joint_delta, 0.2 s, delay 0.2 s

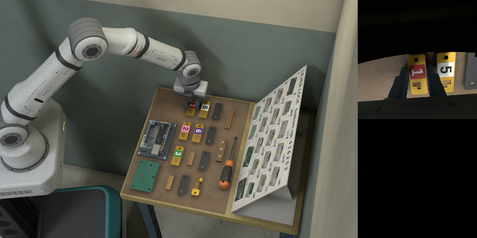R joints -16 46 90 0 44 -56, 632 166 17, -1 0 -100, 95 -31 0, 28. Torso joints 516. Base. Camera 645 -918 1544, -4 56 -83, 100 -6 -8

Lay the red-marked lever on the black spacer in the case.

R500490499500511500497 B500500500
